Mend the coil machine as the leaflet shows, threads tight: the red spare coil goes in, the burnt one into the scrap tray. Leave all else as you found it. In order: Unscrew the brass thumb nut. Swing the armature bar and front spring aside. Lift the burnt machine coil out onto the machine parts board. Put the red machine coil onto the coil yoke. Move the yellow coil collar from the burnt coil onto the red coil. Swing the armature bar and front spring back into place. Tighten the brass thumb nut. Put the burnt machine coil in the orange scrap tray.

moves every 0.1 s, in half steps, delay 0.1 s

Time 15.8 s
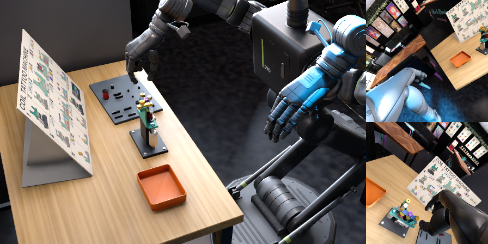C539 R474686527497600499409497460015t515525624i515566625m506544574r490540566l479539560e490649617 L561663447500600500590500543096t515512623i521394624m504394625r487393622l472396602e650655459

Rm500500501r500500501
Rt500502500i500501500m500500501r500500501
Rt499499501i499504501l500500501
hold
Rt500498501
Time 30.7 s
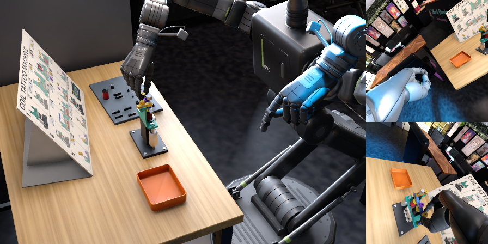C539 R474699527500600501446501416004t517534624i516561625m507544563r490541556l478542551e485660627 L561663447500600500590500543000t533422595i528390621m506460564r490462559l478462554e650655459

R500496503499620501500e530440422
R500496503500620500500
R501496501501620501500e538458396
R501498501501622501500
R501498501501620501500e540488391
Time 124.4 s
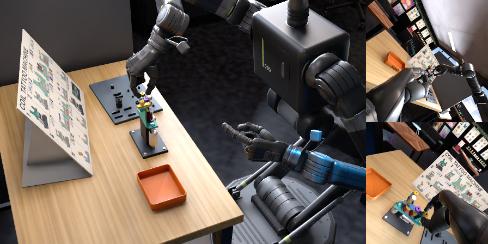C539 R474699527500600501416501446006t515533623i516562625m507545562r490542557l478542551e490649618 L545704499457487589590502543000t533422595i529390621m506460564r490462559l478462554e653747489

R500498503499388499500
R497496503497392500500t500498501i499502501m500498508r500499506l501498506
R497498503496422499500t500502501i500498501m499498512r500499509l501497508
R499498501497464497500
R501498501499494499500t500501500i500498500
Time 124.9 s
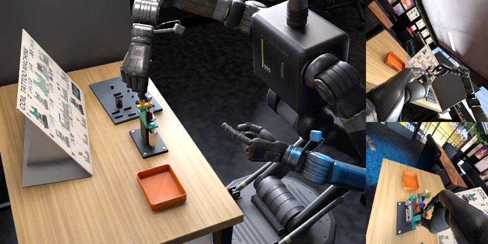C539 R474699527500600500480500402005t515533624i515562626m506543572r490540564l479539557e484664628 L544704499457487589590502543000t533422595i529390621m506460564r490462559l478462554e653748488

Rt501505498i501495498m500501500
R501500501t501510497i501491497m500500497r500500497l500501498
Rt501507498i501494498l501500497
Rm500500497l501500497
Rm500500497r500500497l500500498
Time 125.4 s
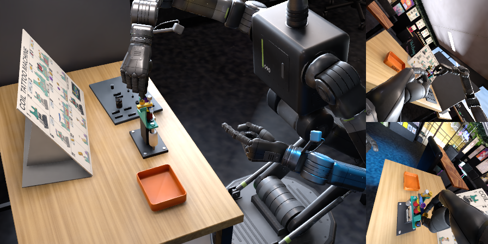C539 R474699527500600500480500402001t515535624i516558625m506543572r490540563l479539557e484664628 L545704499457486589590502543000t533422595i529390621m506460564r490462559l478462554e653748488

Rm500500497l500500498
Rm500500497r500500497l500500498 L497498503
R499500501t500507498m500500497r499500497l500501498
Ri501495498m500500497
Ri501494498m500500497r500501498l500501498
Rt501509498i501493498m500500497
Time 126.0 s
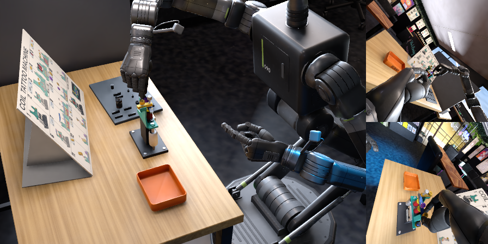C539 R474699527500600500480500402002t515535624i516558625m506544567r490540559l479540553e484665628 L544704499458486590590502543000t533422595i529390621m506460564r490462559l478462554e653748488

Rm500501498r500501498l500501499
R499498501500512500500t501511497i501492498m500501498l500501499e504484501
R499498501500548500500t501512496i501490497r499501499
R500498503501584501500t501513495i501489496l500501499
R500500503500608500500r500502499
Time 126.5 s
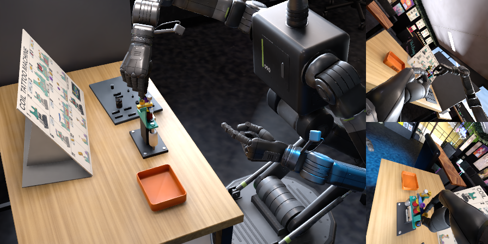C539 R474699527500600500470500405002t515535624i516558625m506545563r490542557l478541551e484662628 L544704499457487590590502543000t533422595i529390621m506460564r490462559l478462554e653748488

R500500503500616500500e530430449
R499500501500620500500t501511496i502488495
R497498503500620500500
R499498504500620500500t500507498i501492497e536464395
R499498504500620500500t499503499i500496499
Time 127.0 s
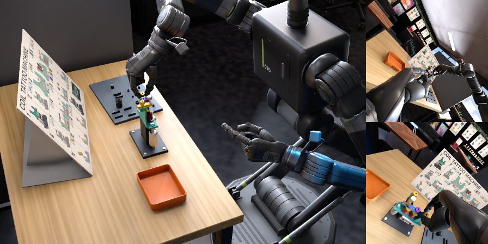C539 R474699527500600500406500466000t516536623i516558624m506545563r490543556l478542551e491648615 L544704499457486589590502543000t533422595i529390621m506460564r490462559l478462554e653748488

R502498504501620501500t499504499m500500501r500499501l501500501
R502498504501612501500t499503499i500497499e538502396
R503498503501572501500t500502500i500498500r499500500l500500501
R503498503500520500500t501500500i500500499m500500499r500501499l500500499
R502498504500458500500t502499500i500501500m500500499
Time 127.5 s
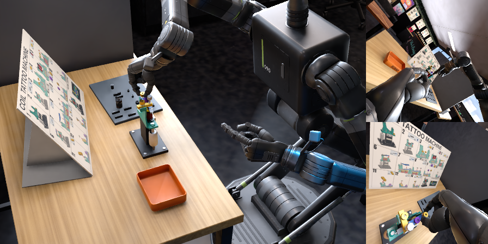C539 R473699527500600500416500554003t514535624i516560625m506545564r490543557l478542552e499645593 L544704499458486589590502543000t533422595i529390621m506460564r490462559l478462554e653748488

R502498504499412499500
R500498503500386500500t501499500e466498599
R500498503500380500500
R501498501500380500500i500499499
R501498501499382499500e465542598
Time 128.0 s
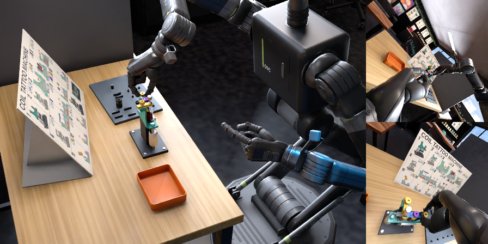C539 R473699527500600501400500491005t516533624i516561625m506545563r490543556l478542551e494645609 L544704499458487590590502543000t533422595i529390621m506460564r490462559l478462554e653747488

R500498503499382499500
R500498503497384500500
R500498503497386500500
R499498501497390500500t499499501i500503501m500499506r500498505l500498504
R499498501499422499500t499499500i500502501m500499512r500497510l501497509
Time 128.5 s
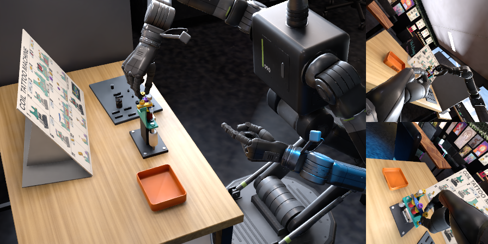C539 R474699527500600501449501414005t516533624i516561624m506545563r490543556l478542551e486658627 L544704499457486589590502543000t533422595i529390621m506460564r490462559l478462554e653748488

R499498501499466499500t499504499i500497500m500499509r500498508l501498508
R501498501499524499500t500511497i501490497m500500502r500500502l501500502
R501498501500570500500t500499500i500498500m500500502r500500502l500500502
R501498501500600500500t499500500l500500501
R501498501500612500500t501505499i501495499m500500501r500500501l500500501
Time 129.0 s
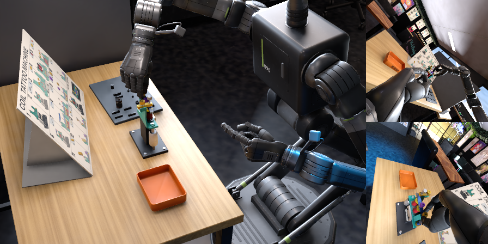C539 R474699527500600501455501411003t515534624i516560625m507543573r490541565l479539559e486658627 L544704499458487590590502543000t533422595i529390621m506460564r490462559l478462554e653748488

R501498501499618501500t501511497i501489497m500500497r500500497l501500497e530434438
R500498500500620503500t502513496i502487496
R500496500501620501500t502513496m500500497r500500497
R500498503501620501500i502488496m500500497r500500497l500500498e538468394
R500498503500622500500m500500497l500500498
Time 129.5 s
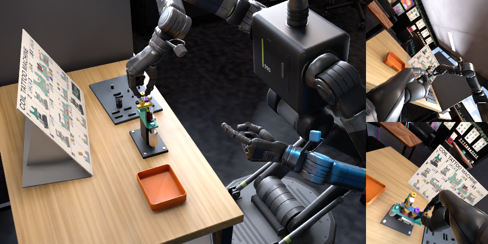C539 R474699527501600500403500475001t515535624i516559625m507543571r491540562l479539556e491648613 L544704499458486589590502543000t533422595i529390621m506460564r490462559l478462554e653748488

R500498503501622501500m500500497r499500497l500501498
R500498503501594501500t501507498i501494498m500500499r500500499e530506414
Rt499500500i501500500m500500502r500500501l500500501
R502496504500488500500t500499500i500501500
R502498504499434499500t500498500i499501500
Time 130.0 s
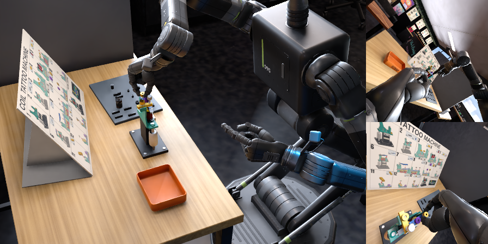C539 R473699527500600500415500553001t514535624i516560625m507543568r490540560l479540554e498647593 L544704499458486590590502543000t533422595i529390621m506460564r490462559l478462554e653747488

R502498504500398500500t500498500i499501500r500500501e470494592
R502498504500382500500
R501496501500380500500t500499500e467518605
R501498501499380499500
R501498501499380499500
